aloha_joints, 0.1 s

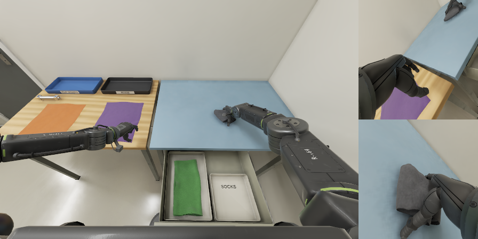R joints 68 26 -110 32 93 -20 16, 686 -309 185, 1 0 -100, 100 -1 1, 81, tips 13 -28 92, 18 106 94, 4 108 93, -11 107 91, -25 102 74. L joints 87 67 -125 117 8 -25 80, 484 232 288, 19 -9 -98, -88 42 -21, 30, tips 12 -10 105, 13 -69 105, 6 -37 63, -8 -34 55, -18 -33 50. Torso joints 783. Base. Head 0 50. Camera 130 1 834, 64 0 -77, 0 -100 0
[1.518, 1.172, -2.175, 2.034, 0.140, -0.443, 1.401, 0.38, 0.012, -0.010, 0.105, 0.013, -0.069, 0.105, 0.006, -0.037, 0.063, -0.008, -0.034, 0.055, -0.018, -0.033, 0.050, 1.187, 0.449, -1.921, 0.566, 1.626, -0.357, 0.286, 1.00, 0.013, -0.028, 0.092, 0.018, 0.106, 0.094, 0.004, 0.108, 0.093, -0.011, 0.107, 0.091, -0.025, 0.102, 0.074, 0.783, 0.000, 0.000, 0.000, 0.001, 0.874]

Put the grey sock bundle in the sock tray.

[1.519, 1.169, -2.175, 2.032, 0.143, -0.443, 1.401, 0.38, 0.012, -0.010, 0.105, 0.013, -0.069, 0.105, 0.006, -0.037, 0.063, -0.008, -0.034, 0.055, -0.018, -0.033, 0.049, 1.192, 0.453, -1.923, 0.573, 1.624, -0.364, 0.290, 1.00, 0.013, -0.017, 0.100, 0.018, 0.092, 0.103, 0.004, 0.095, 0.102, -0.011, 0.095, 0.099, -0.024, 0.091, 0.084, 0.783, 0.000, 0.000, 0.000, 0.001, 0.874]
